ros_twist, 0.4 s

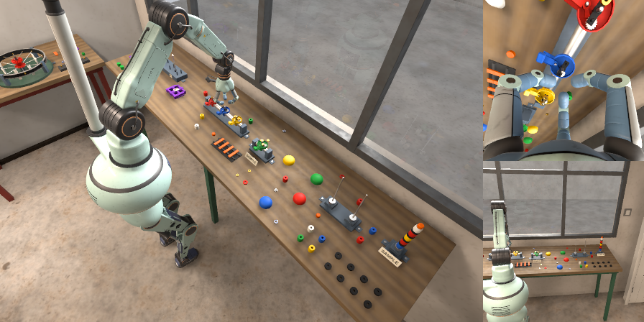R 504 76 115, 1 0 -100, 100 -3 1, 26, tips 0 -21 133, 18 10 132, -18 10 133. Base. Camera -192 -851 1021, 42 49 -76, 76 -65 0

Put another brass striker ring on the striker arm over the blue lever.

twist: {linear: {x: 0.038, y: -0.175, z: 0.015}, angular: {x: 0.00, y: 0.00, z: -0.50}}
gripper: {position: 0.024}
thumb: {thumb_x: 0.000, thumb_y: 0.000, thumb_z: 0.000}
index: {index_x: 0.000, index_y: 0.000, index_z: 0.000}
middle: {middle_x: 0.000, middle_y: 0.000, middle_z: 0.000}
cmd_vel: {linear: {x: 0.000, y: 0.000}, angular: {z: 0.000}}
